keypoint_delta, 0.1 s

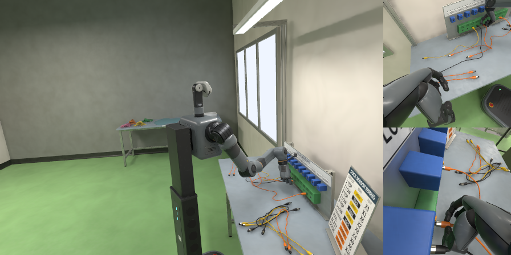R 620 784 1540, 38 87 31, -35 44 -83, 1, tips 15 33 107, 25 56 109, 6 45 63, -14 43 56. L 164 646 2030, -29 90 -32, -95 -32 -4, 12, tips 17 -26 107, 26 -66 109, 6 -44 75, -13 -41 67. Base. Camera 849, -2 22 98, 100 9 0

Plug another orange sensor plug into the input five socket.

R500500500502501496506497504t505516492i499484489m500499500r500499501 L501500500495499500504502500t500501500i500500500m500500500r500500499 B500500500
